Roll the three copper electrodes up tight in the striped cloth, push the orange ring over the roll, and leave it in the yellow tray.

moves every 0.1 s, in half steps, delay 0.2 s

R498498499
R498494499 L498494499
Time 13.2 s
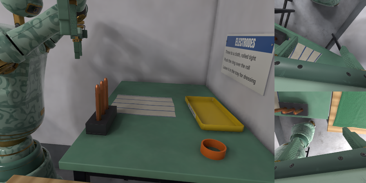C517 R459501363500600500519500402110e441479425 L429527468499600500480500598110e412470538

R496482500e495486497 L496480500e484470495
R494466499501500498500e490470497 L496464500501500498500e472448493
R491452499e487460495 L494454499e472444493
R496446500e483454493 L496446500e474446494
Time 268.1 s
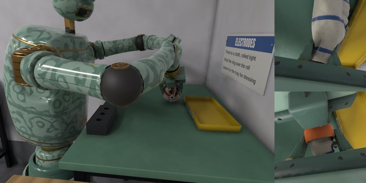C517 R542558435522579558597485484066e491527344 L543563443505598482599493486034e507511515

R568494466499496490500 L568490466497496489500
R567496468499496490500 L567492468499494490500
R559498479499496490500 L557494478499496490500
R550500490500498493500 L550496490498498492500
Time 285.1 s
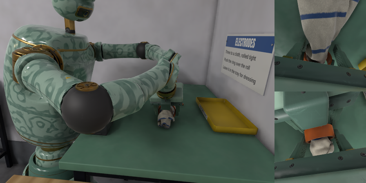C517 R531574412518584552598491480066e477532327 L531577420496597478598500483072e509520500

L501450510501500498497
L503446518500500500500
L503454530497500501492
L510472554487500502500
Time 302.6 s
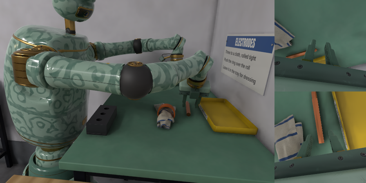C517 R558572432507590543598501482041e499527363 L550563478505599485584504554024e500519541

R498498499 L477498512491572492500
L485500510493544496500
hold
hold
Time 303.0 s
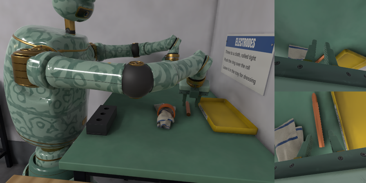C517 R559572433508590543598500482041e499527362 L546563481500597476600500502020e497525546

L498498499
R499500502498500499497
R498512508498504499500
R499524513500506500500
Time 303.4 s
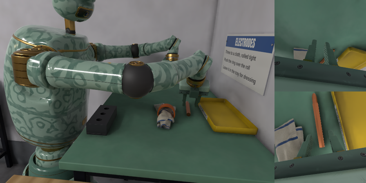C517 R559572433508590543598500482041e499527363 L545563481500597475600500500020e497525546

R499526513500506500500
R498524511500506500500
R499518506
R499514502
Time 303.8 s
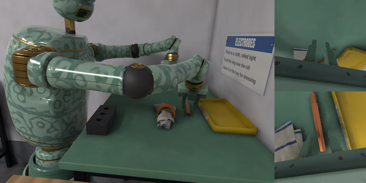C517 R559577435510590542598500478038e499530364 L545563481500597475600500500020e497525546

R498508499
hold
hold
R500498500500500500462
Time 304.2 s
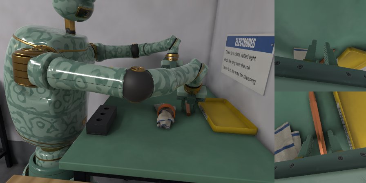C517 R558580436510590542597500477038e499531364 L545563481500597475600500500020e497525546

hold
R498500499
hold
hold
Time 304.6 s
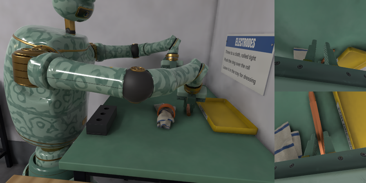C517 R559580436510590543597500477018e499531364 L545563481500597475600500500020e497525546

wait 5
R497498501
R498492499
R499486497
R499480497e499484497
R498480496
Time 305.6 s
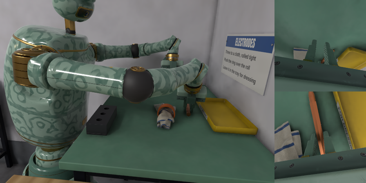C517 R558579435510590542597500477018e499531364 L545563481500597475600500500020e497525546

R497484498
hold
hold
hold
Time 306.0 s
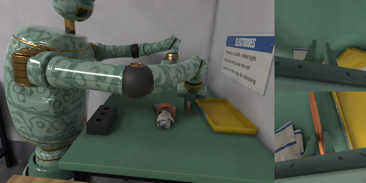C517 R558576435510590542597500477018e499528363 L545563481500597475600500500020e497525546

R497492477
R493486452503498499500
R487488430503496499500
R483494418
R480496412
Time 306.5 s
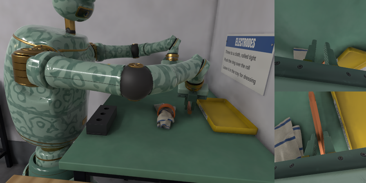C517 R557575428510590543598500478018e497529355 L545563481500597475600500500020e497525546

R479496409
R480496407500498500500e464496438
R482498408e462494441 L497498494501500498508
R482498408500498500500 L489496463503502499500
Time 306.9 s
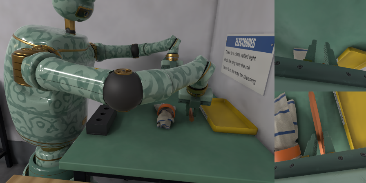C517 R553574408510590543598500479018e489529340 L545563481500597475600500500020e497525546

R480498407 L482494432504506500513
R481498406 L479492416505508499500
R481498406500498500500 L478492415505506499509
R480496407 L477492417505506499500
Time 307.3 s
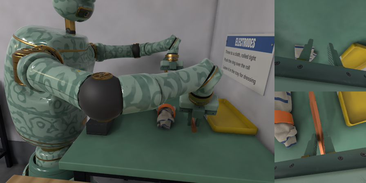C517 R549574388509590543598500480018e480529328 L543562471499598478600500497037e502523538

R478498411 L477492417505506499509
R472498421 L478492415503506499500
R464498435500498500500 L478492415503506499508
R458500457 L477492417504506500500
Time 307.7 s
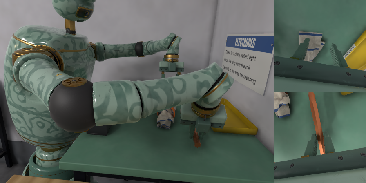C517 R545574367508590543598500481018e470530320 L538561452499598482600500492055e507519523

R452500479499500502500 L477492417505506499509
R444498493497500501500 L477492417504508498500
R438498503497500501500e452488475 L477492417503508499508
R438500508497500501500 L477492417503506499500
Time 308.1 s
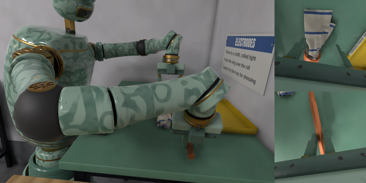C517 R535575359508590542598500482018e460530314 L534560433498599487599500487071e509516505

R441502510499500502500 L478494422504504498500
R459504515499500502500 L487496455
R479504520499500502500 L496498486500502500500
R489506523
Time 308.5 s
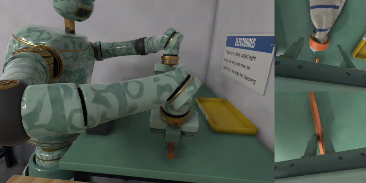C517 R522576361508591540598500482018e452528310 L529559416498599490599500483079e507513489

R492506521497498501500
R495502513
hold
hold
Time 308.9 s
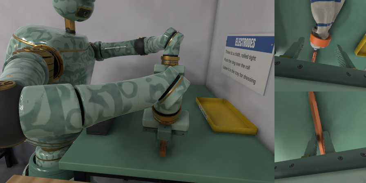C517 R520578365507592538598500483018e453529310 L529559415498599490598500482079e507514489

hold
R500498504
R501498510
R502496513
R502496513
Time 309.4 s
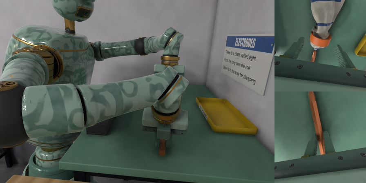C517 R520578366507592538598500483018e453529310 L529559415498599490598500482079e507514489

R502496513
R502496513
R500496512
R500496512
